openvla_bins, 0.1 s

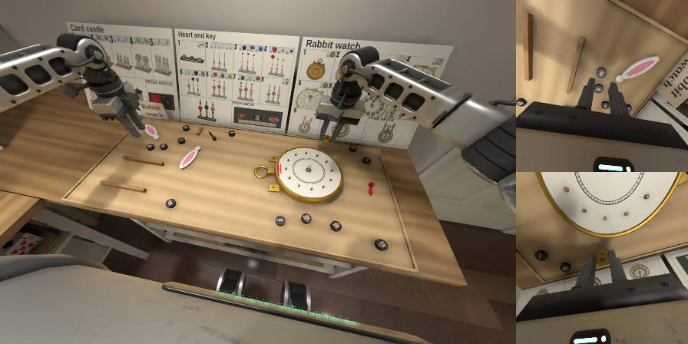R 221 -111 546, 0 59 80, -96 -22 17, 24. L -375 -132 537, 0 60 80, 4 -80 60, 26. Base. Head 10 53. Camera 440, 0 -60 -80

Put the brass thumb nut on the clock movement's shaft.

117 138 113 128 112 106 1 128 128 128 128 128 128 60 128 128 128 128 128
